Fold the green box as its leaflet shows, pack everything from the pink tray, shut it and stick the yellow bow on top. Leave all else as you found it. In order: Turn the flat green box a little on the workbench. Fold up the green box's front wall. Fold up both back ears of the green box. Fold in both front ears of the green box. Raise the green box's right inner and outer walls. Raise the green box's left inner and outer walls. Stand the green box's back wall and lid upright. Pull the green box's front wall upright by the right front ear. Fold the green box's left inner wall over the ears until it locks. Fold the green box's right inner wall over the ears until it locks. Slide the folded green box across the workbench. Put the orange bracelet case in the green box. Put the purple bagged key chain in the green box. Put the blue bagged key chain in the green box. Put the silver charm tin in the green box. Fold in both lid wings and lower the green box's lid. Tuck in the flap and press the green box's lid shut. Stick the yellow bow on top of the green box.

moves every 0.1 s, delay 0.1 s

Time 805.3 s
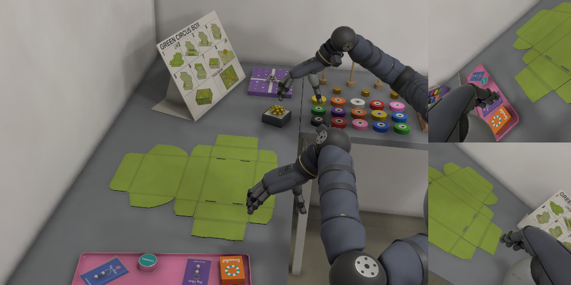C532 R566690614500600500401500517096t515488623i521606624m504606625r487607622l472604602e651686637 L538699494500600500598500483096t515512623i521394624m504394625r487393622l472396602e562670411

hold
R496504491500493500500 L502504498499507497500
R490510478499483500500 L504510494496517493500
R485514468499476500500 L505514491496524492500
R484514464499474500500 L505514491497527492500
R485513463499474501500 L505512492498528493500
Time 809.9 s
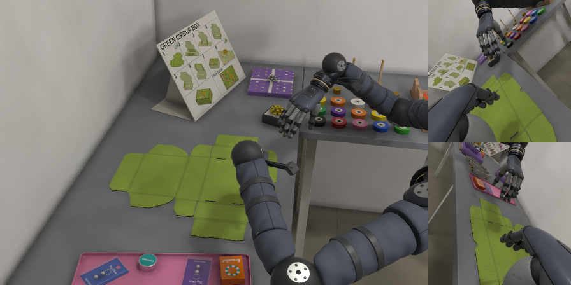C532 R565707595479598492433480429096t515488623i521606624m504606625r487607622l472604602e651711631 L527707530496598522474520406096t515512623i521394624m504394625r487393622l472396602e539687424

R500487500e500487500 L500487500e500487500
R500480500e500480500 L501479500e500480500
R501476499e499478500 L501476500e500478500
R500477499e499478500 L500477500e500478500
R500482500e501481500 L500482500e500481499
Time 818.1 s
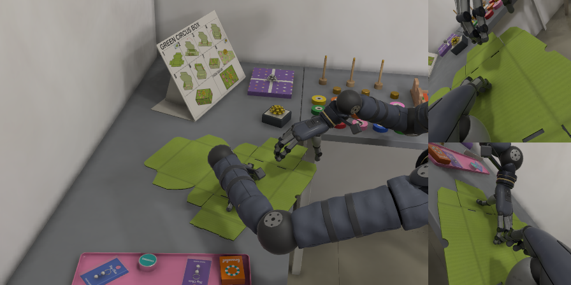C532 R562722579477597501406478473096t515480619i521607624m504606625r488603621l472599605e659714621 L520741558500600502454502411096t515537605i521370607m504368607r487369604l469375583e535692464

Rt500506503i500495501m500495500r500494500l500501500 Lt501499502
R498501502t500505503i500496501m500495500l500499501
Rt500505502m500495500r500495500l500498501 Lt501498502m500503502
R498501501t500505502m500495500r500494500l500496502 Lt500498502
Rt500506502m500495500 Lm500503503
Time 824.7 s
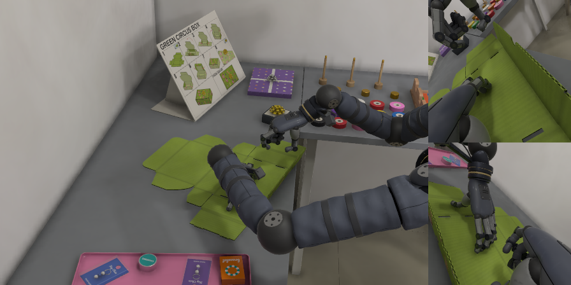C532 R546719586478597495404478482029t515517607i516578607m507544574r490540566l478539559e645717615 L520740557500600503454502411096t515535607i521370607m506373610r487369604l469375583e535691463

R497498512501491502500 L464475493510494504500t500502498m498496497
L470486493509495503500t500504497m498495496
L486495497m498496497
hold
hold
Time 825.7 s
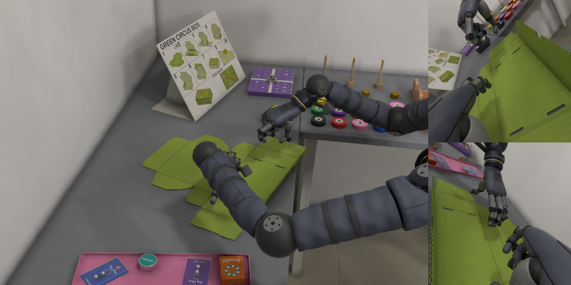C532 R544718594477597493410476463030t516516607i516578607m507544574r490540566l478539559e646713619 L508731556496599514460511409096t515536606i521370607m504370608r487369604l469375583e534689459

hold
hold
Li500501501
Lt500497504i498505505m500511504r500505503
Lt500489510i496513511m500547505r500534511l501513513
Lt499482514i495519514m501577483r501577495l505551522
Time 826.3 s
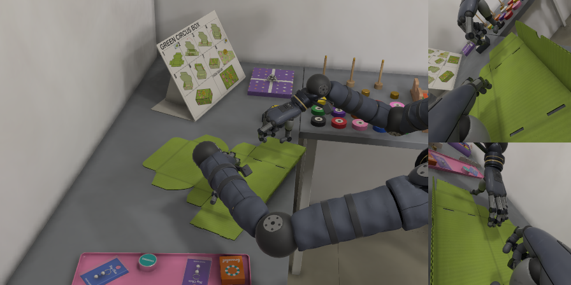C532 R544718593477597493410476463030t516516607i516578607m507544574r490540566l478539559e646713619 L508731556496599514460511409096t515533610i519375611m504385613r487378609l469377586e534689459

Lt500481512i496522513m502571463r502581467l509580499
Lt503486508i498513507m502540464r502555455l508570467
Lt502492504r502519467l506537456
Lt500496501m500502494r501503488l502508472
Lm500501497
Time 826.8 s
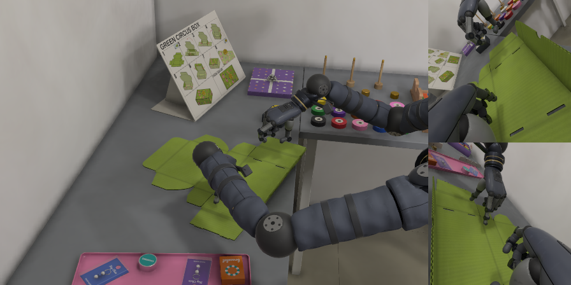C532 R544718593477597493410476463030t516516607i516578607m507544574r490540566l478539559e646713619 L508731556496599514460511409073t517513623i516394624m506456577r490460570l479461563e534689459

Lr500500498l500499497
R499501501 L499500499t499491502i499507502r500500496l500500498
R497503505500498501500 L497500499501500500500t499484502i499512502l500500499
R495505510501495501500 L494501498i500514502
R493507514502493501500 L491502497502499500500i500512496
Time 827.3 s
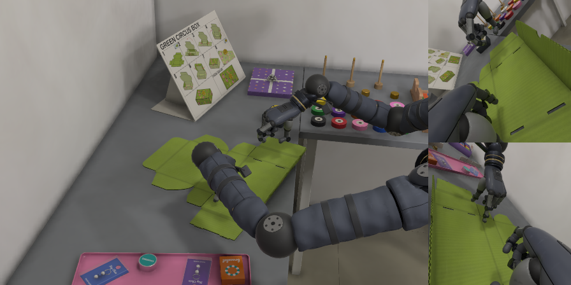C532 R543719596476597493412475460030t516516607i516578607m507544574r490540566l478539559e646712619 L506731555496599515460512409054t515500624i515405626m506456575r490460566l478461560e534689459

R491508515502492501500 L490502496502499500500i500510491
R491508515502492501500 L489502495502499501500i500512483
R491508515502492502500 L489502496502499501500t500508499i500507495m500500499
R491509515502492502500 L489502496503499501500t501489500i502513495m500500497r500500498l501500498
R491509515502492501500 L488502497t501499498i501502495m500500499r501500500l501500500e500498499
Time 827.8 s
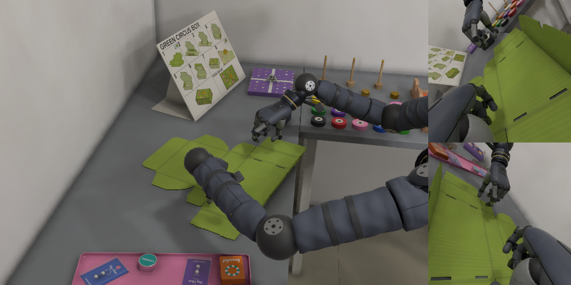C532 R538723603475597493418475448030t516516607i516578607m507544574r490540566l478539559e643711620 L501732553495598518462515409046t515499626i515420614m506456574r490460566l478461560e534690458

R492509515502492501500 L488502496502499500500t500495494i501500493m500500501r500500501
R492508516502492502500 L488501496502499500500t500499489r500500501l500500501
R491508516502492502500 L489502496503499500500t500490484i500499499m500500501
R491508515502493501500 L489502496503499501500t502479494i501510497m500500498r500500498l500500499
R491508515502493501500 L489503496502499501500t500504505i499500500m500501500r500500499l500500501
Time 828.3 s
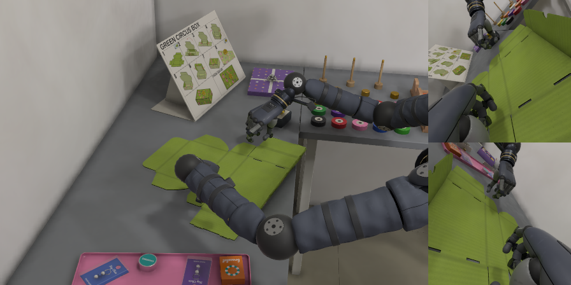C532 R533729612474596492429475435030t516516607i516578607m507544574r490540566l478539559e636707619 L494733551494597523463520409027t516483612i516425607m506456574r490460566l479461559e535690458

R491509515502492501500 L489502496502499501500t500504502i500498500m500501500l500500501
R491509516502492501500 L489501496502499500500t499505492i499494501m500500501r500500501l500500501
R492508516502492501500 L489502496502500500500
R492508516502492502500 L489502496502500501500
R492511512502494502500 L491506497502499501500
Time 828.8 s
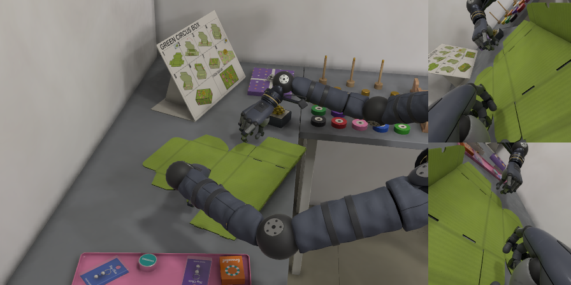C532 R529733620473596492439476425030t516516607i516578607m507544574r490540566l478539559e628703618 L489734549493596527464522410029t516484608i516423607m506457574r490460566l479461560e535691459

R495519505501497501500 L496515500
R496521496 L502520505
R495513490 L505513510500500500500
R494499488 L506499512
R495489490 L506488509
